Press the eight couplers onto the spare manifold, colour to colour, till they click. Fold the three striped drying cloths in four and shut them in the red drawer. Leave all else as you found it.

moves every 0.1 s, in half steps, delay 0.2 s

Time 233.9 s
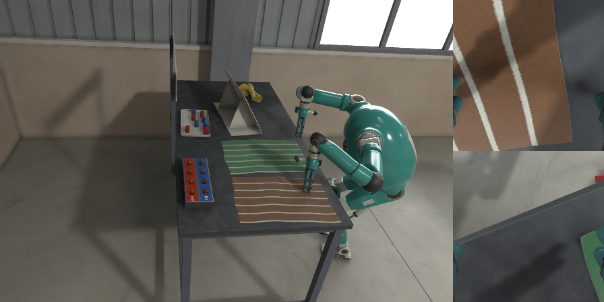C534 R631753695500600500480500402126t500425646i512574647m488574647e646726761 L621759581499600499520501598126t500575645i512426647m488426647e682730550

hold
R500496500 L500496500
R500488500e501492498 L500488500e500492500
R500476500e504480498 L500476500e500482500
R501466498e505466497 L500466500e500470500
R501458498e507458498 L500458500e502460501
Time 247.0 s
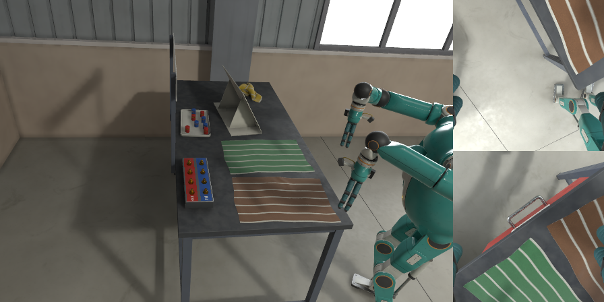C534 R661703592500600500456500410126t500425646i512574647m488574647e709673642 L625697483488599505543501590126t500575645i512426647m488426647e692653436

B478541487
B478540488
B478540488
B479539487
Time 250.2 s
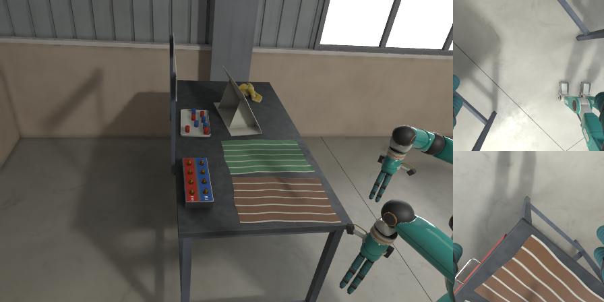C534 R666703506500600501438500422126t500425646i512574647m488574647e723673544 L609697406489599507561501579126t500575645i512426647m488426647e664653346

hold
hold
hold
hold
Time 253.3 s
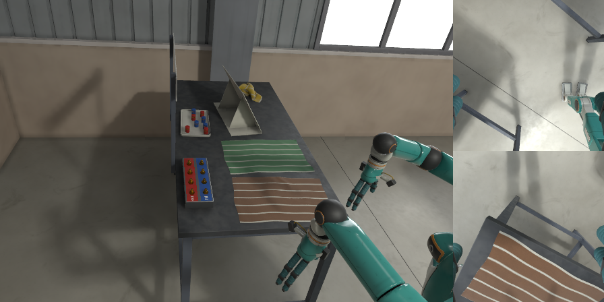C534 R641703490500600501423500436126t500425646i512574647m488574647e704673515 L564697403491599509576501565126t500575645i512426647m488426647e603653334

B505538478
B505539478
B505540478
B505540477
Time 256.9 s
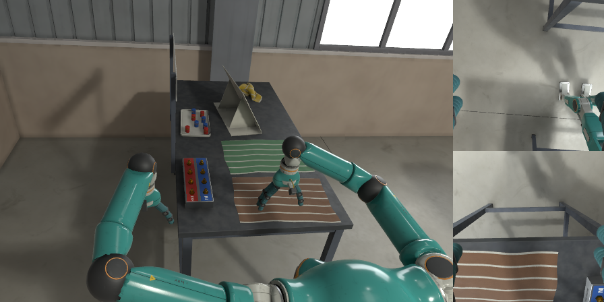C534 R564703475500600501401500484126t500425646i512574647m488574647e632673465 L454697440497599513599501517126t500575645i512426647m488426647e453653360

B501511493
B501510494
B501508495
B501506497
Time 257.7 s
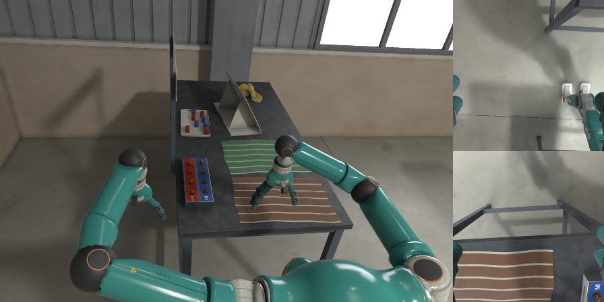C534 R559703476500600501401500487126t500425646i512574647m488574647e627673463 L448697444497599513599501514126t500575645i512426647m488426647e446653363

B499502498
B499504497
B499506496
B498508496
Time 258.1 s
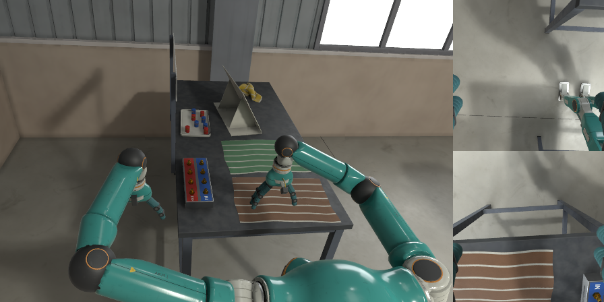C534 R559703476500600501401500488126t500425646i512574647m488574647e627673463 L448697445497599513599501513126t500575645i512426647m488426647e445653364

B498509495
B497510494
B497511492
B497513492
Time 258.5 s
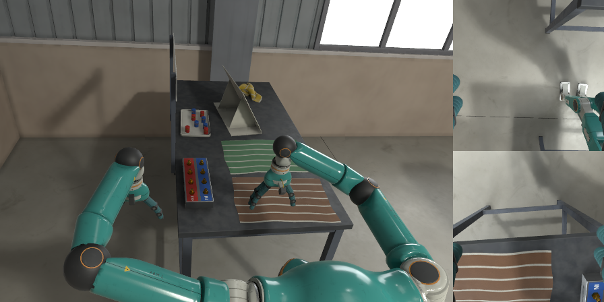C534 R557703475500600501401500489126t500425646i512574647m488574647e625673461 L446697445498599513599501512126t500575645i512426647m488426647e441653364

B497514491
B496516490
B495517489
B495519489
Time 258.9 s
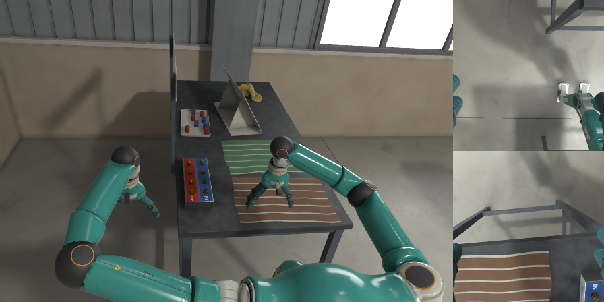C534 R555703473500600501400500492126t500425646i512574647m488574647e622673457 L442697447498599513600501509126t500575645i512426647m488426647e435653366

B495520488
B495521487
B495523485
B494524485
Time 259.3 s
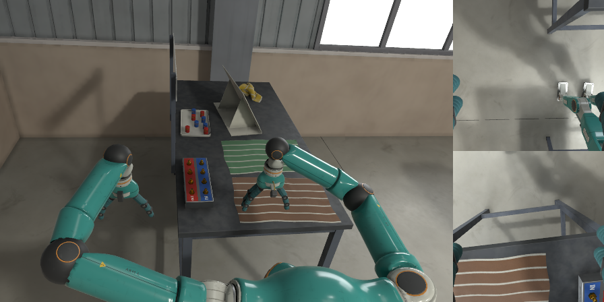C534 R551703471500600501400500495126t500425646i512574647m488574647e617673452 L437697448498599513600501506126t500575645i512426647m488426647e427653368

B494525484
B494526484
B493527483
B493529482
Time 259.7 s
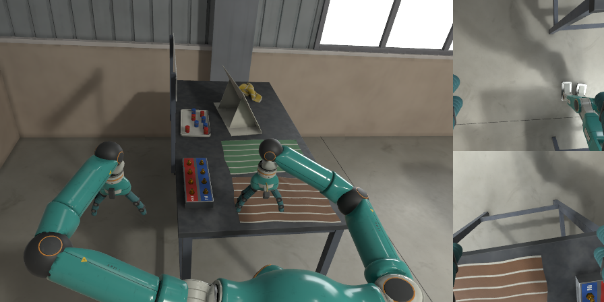C534 R545703468500600501400500500126t500425646i512574647m488574647e610673447 L431697451499599513600501501126t500575645i512426647m488426647e417653372

B493530481
B493530481
B492532480
B492533480
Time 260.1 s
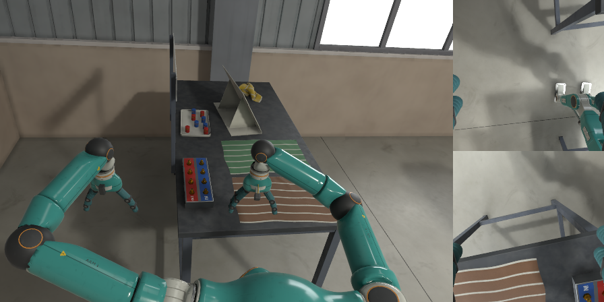C534 R539703466500600501400500506126t500425646i512574647m488574647e602673440 L424697455500599513600501496126t500575645i512426647m488426647e405653376

B492533479
B492534479
B491536478
B491536478
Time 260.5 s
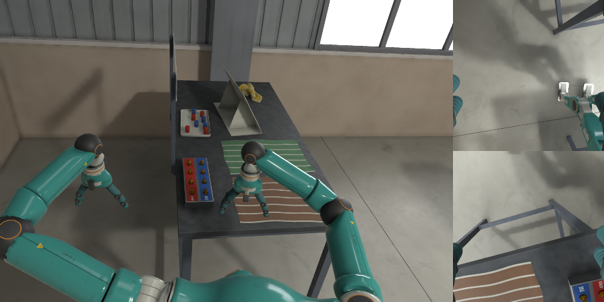C534 R531703463500600501401500512126t500425646i512574647m488574647e593673434 L416697459500599513599501489126t500575645i512426647m488426647e392653382

B491537477
B491538476
B491538476
B491538476
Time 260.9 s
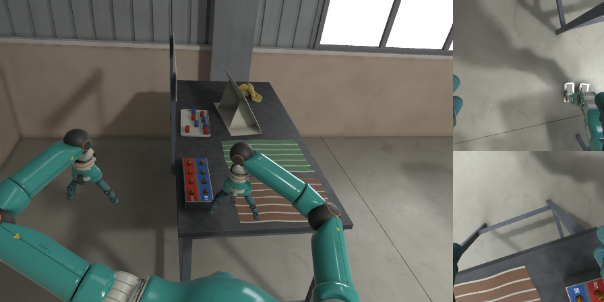C534 R522703460500600501402500518126t500425646i512574647m488574647e582673427 L407697465501599513598501483126t500575645i512426647m488426647e378653390

B491539476
B491540475
B491541475
B491541475
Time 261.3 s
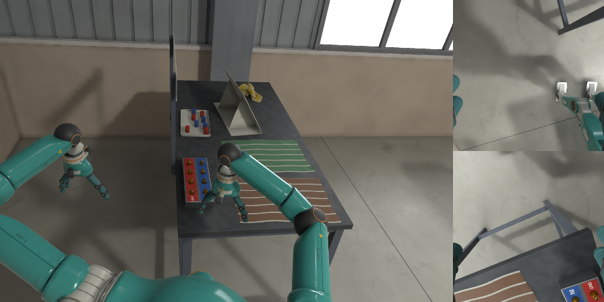C534 R513703459500600501403500526126t500425646i512574647m488574647e570673421 L398697472502599513597501476126t500575645i512426647m488426647e364653399

B490541474
B490540474
B490541474
B490542474
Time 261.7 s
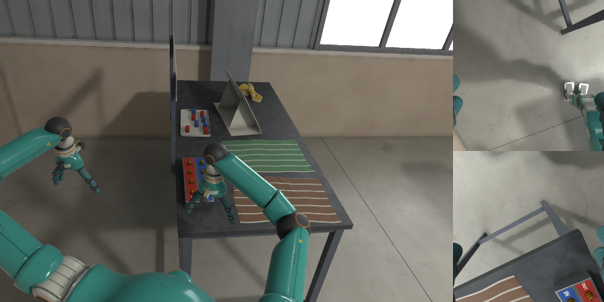C534 R503703458500600500406500533126t500425646i512574647m488574647e557673416 L390697479503599513595501468126t500575645i512426647m488426647e350653409

B490542474
B491541475
B491541475
B490542474
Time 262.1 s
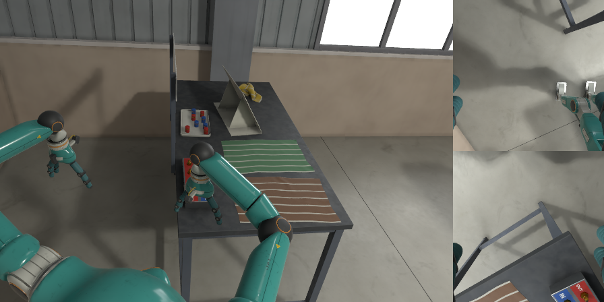C534 R493703457500600500409500540126t500425646i512574647m488574647e543673411 L381697488504599513592501461126t500575645i512426647m488426647e336653421

B490542474
B490542474
B490541474
B490540474
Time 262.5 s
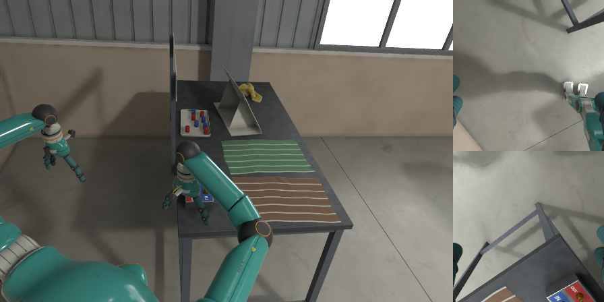C534 R483703458500600500412500547126t500425646i512574647m488574647e529673408 L374697497505599512589501454126t500575645i512426647m488426647e323653434

B491540475
B491540476
B491539476
B491539476
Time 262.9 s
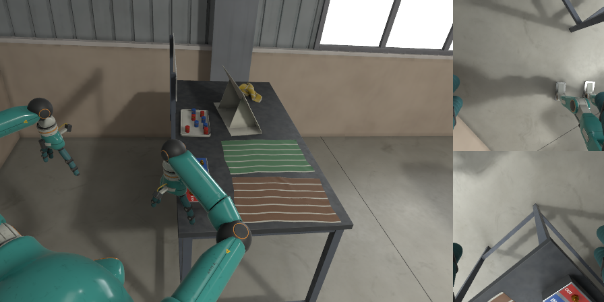C534 R473703459500600500416500554126t500425646i512574647m488574647e515673406 L368697506506599512585501447126t500575645i512426647m488426647e312653448

B491539476
B491538476
B491537477
B491536477
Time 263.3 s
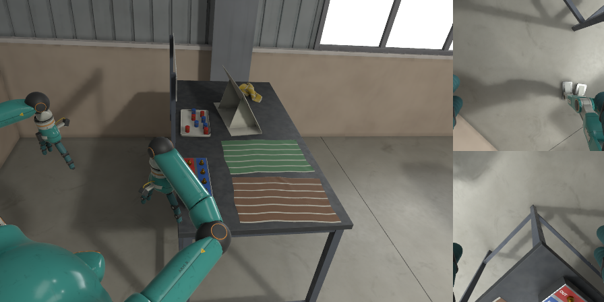C534 R463703461501600500420500560126t500425646i512574647m488574647e502673404 L362697516507599511581501441126t500575645i512426647m488426647e303653461

B491535478
B492535478
B492534479
B492533479
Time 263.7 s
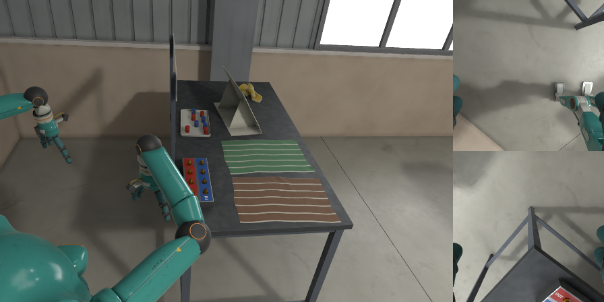C534 R455703463501600500424500565126t500425646i512574647m488574647e490673404 L357697525508599511576501436126t500575645i512426647m488426647e295653474

B492532480
B493531481
B493530481
B493529482
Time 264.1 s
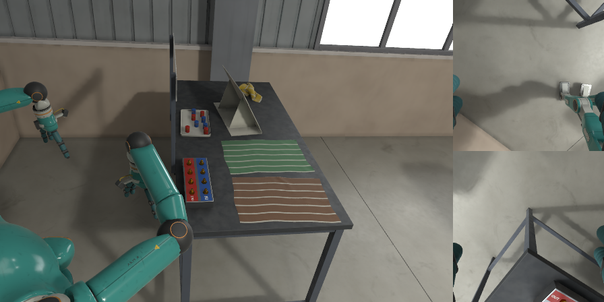C534 R447703466501600500429500570126t500425646i512574647m488574647e478673405 L354697533509599510572501431126t500575645i512426647m488426647e288653487

B493528483
B493527483
B494526484
B494524485
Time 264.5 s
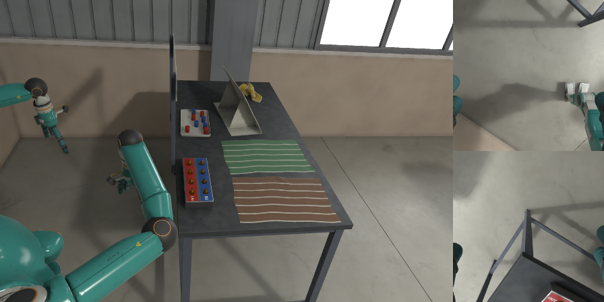C534 R441703468501600500432500574126t500425646i512574647m488574647e469673406 L351697541509599510568501427126t500575645i512426647m488426647e283653498

B494523486
B495522486
B495521487
B495519488
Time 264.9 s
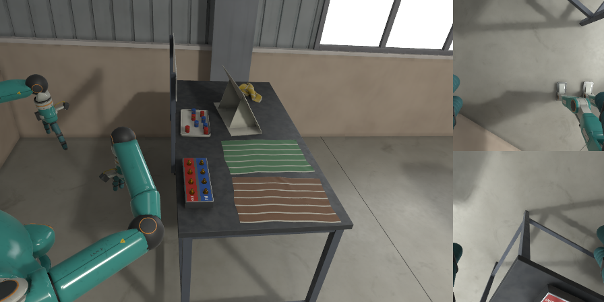C534 R435703471501600500436500577126t500425646i512574647m488574647e461673407 L349697548509599509565501424126t500575645i512426647m488426647e279653507

B496518489
B496516490
B496515490
B496514491
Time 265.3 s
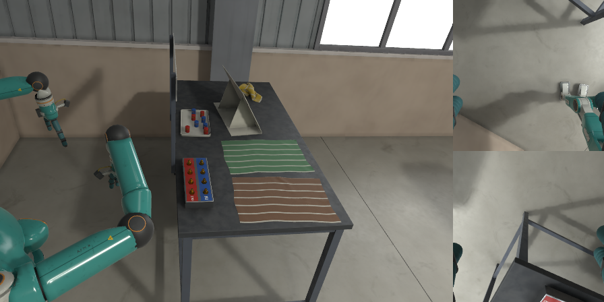C534 R431703473501600500439500579126t500425646i512574647m488574647e455673408 L348697553510599509562501422126t500575645i512426647m488426647e277653514

B497512492
B498510494
B498509495
B498508495
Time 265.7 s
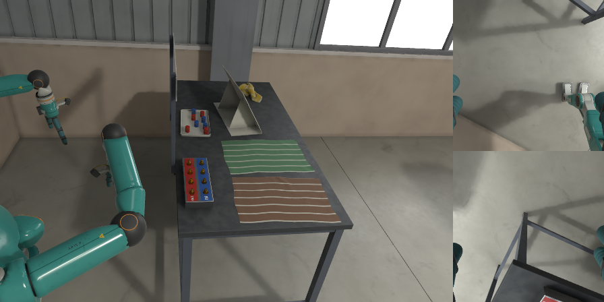C534 R428703475501600500441500581126t500425646i512574647m488574647e450673409 L347697556510599509560501420126t500575645i512426647m488426647e275653520

B498506496
B499505497
B499503498
hold
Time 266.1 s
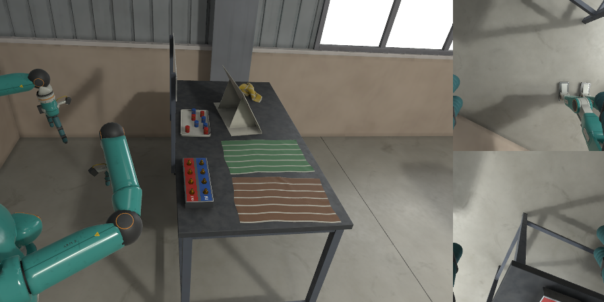C534 R427703476501600500442500581126t500425646i512574647m488574647e448673410 L347697558510599509559501419126t500575645i512426647m488426647e274653522

B500501500
B501503499
B501505499
B501506499
